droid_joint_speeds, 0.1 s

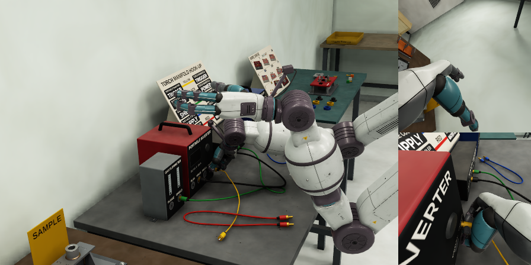R joints 57 15 -36 74 5 -96 137, 877 -178 37, 52 23 -83, -14 -93 -35, 3, tips 21 42 133, 27 74 136, 9 56 78. L joints 45 -3 20 133 -2 -66 80, 693 376 547, 95 -31 10, -31 -95 -2, 119, tips 21 14 152, 30 -130 154, 6 -130 154. Torso joints 537. Base. Camera 250 1442 881, 36 -86 -36, -93 -37 -4

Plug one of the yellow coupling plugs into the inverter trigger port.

[-0.01, 0.04, 0.03, 0.12, 0.01, -0.08, -0.02, 0.97, 0.000, -0.020, 0.001, -0.002, 0.015, -0.003, 0.000, 0.000, 0.000, 0.00, 0.00, 0.00, 0.01, 0.00, -0.01, 0.00, 0.00, 0.000, 0.000, 0.000, 0.000, 0.000, 0.000, 0.000, 0.000, 0.000, -0.001, 0.000, 0.000, 0.00]
